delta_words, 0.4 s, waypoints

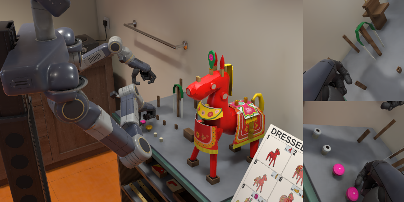R -65 807 1431, 2 100 3, 50 -4 86, 20, tips 17 22 106, 17 72 107, 6 44 74, -10 40 66, -21 39 60. L -60 687 1591, 4 100 0, -100 4 -8, 21, tips 17 -22 107, 17 -72 107, 6 -43 74, -10 -40 66, -21 -39 59. Base. Camera 832, -2 44 90, 100 4 0

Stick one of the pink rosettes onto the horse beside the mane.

R right 0 close 8t500505500i500493500m500500500r500500500l500500500 Lt500500500i499500500m500500501r500500501l500500501 B500500500
